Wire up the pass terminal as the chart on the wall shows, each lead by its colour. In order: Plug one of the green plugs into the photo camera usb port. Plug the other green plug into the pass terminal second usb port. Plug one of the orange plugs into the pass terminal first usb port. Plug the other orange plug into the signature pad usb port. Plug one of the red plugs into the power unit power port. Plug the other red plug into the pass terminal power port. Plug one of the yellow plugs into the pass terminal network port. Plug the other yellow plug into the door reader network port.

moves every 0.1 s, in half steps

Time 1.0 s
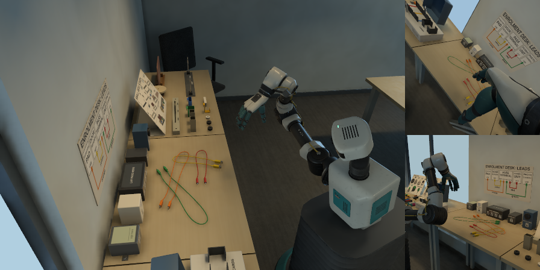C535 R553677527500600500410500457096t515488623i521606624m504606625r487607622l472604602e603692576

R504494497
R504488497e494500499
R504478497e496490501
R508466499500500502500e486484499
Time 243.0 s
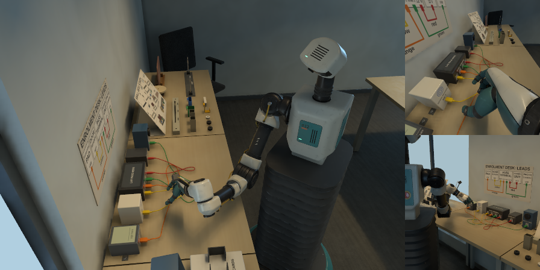C535 R460725468434575500498498600041t515508624i515585625m506543574r490540566l479539560e544722493

hold
hold
hold
hold
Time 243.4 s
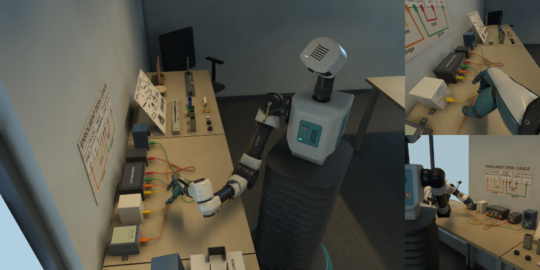C535 R460725468434575500498498600041t515508624i515585625m506543574r490540566l479539560e544722493

done
